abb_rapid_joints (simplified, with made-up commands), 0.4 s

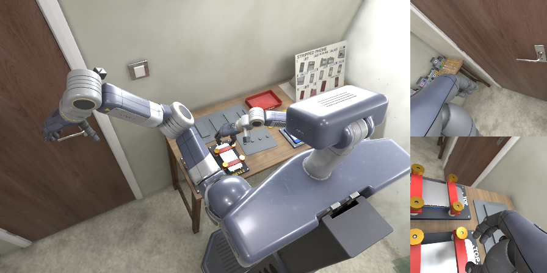R joints 41 64 -94 101 58 -56 10, 459 -32 956, 0 -1 -100, 60 80 -1, 38, tips 15 20 124, 24 73 125, 6 73 125, -10 41 66, -21 39 60. L joints 10 107 44 73 -73 -107 -26, 423 528 1367, 0 0 -100, -59 -80 0, 96, tips 15 12 123, 21 -106 124, 4 -106 125, -13 -107 122, -28 -104 102. Torso joints 658. Base. Camera -95 392 1919, 53 -29 -80, -44 -90 4
T_ROB_R: MoveAbsJ [40.7,63.9,-93.6,101.3,57.7,-55.7,9.7], v10, fine, tool0;
T_ROB_R: g_MoveTo 38.1;
T_ROB_R: Set_thumb [14.6,20.2,124.0];
T_ROB_R: Set_index [24.1,73.4,125.2];
T_ROB_R: Set_middle [6.5,73.3,125.3];
T_ROB_R: Set_ring [-9.8,40.7,65.8];
T_ROB_R: Set_little [-21.1,38.9,59.8];
T_ROB_L: MoveAbsJ [9.6,107.1,43.7,72.8,-73.2,-106.7,-25.9], v10, fine, tool0;
T_ROB_L: g_MoveTo 96.0;
T_ROB_L: Set_thumb [15.1,12.0,123.1];
T_ROB_L: Set_index [21.1,-105.7,124.2];
T_ROB_L: Set_middle [4.0,-106.2,125.3];
T_ROB_L: Set_ring [-12.5,-106.9,121.5];
T_ROB_L: Set_little [-28.1,-104.4,102.2];
Set_torso [657.8];
Set_base [0.0,0.0,0.0];

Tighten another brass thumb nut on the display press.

T_ROB_R: MoveAbsJ [31.1,65.9,-89.0,83.7,90.6,-59.5,-43.5], v200, fine, tool0;
T_ROB_R: g_MoveTo 38.5;
T_ROB_R: Set_thumb [14.8,20.3,124.0];
T_ROB_R: Set_index [24.7,73.6,125.2];
T_ROB_R: Set_middle [6.5,74.0,125.3];
T_ROB_R: Set_ring [-9.9,40.5,65.5];
T_ROB_R: Set_little [-20.8,38.8,59.8];
Set_base [-0.1,0.0,0.0];
